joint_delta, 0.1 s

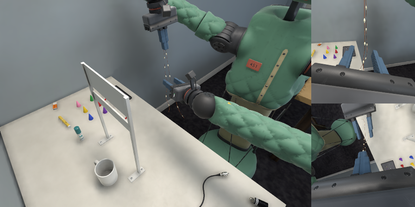R joints -31 116 59 122 132 -92 -17, 539 -305 475, -9 18 -98, 94 -32 -14, 0. L joints 91 24 -93 116 -17 18 -85, 543 -265 330, -33 -93 -14, -92 35 -17, 45. Torso joints 630. Camera 1029 75 751, -55 -49 -68, -65 76 -1

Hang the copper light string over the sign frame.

R502501501497502497499500 L504546504518514530490500 T496
